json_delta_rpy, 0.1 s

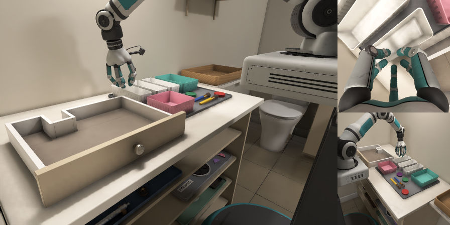R 669 188 892, 0 -24 -97, 3 97 -24, 34, tips 0 -25 146, 24 -8 147, 14 20 146, -14 20 146, -23 -7 146. Base. Camera -16 703 1103, 59 -71 -38, -76 -65 4

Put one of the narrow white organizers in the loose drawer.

{"arm": {"position": {"x": -0.4, "y": -0.3, "z": -4.5}, "rotation": {"roll": 0.0, "pitch": 0.0, "yaw": -0.2}}}
